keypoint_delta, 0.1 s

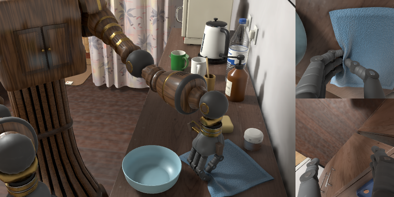R -257 593 435, 0 100 0, 82 0 57, 126, tips 0 -75 145, 23 74 147, 0 74 147, -23 74 147. L 175 628 674, 0 100 -1, 90 0 44, 4, tips 0 9 141, 23 -11 145, 0 -12 145, -23 -11 145. Camera 1446, 0 49 87, 100 0 0

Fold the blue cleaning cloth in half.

R500500500 L502502501496499498504499501t500497500i500503500m500503500r500502500
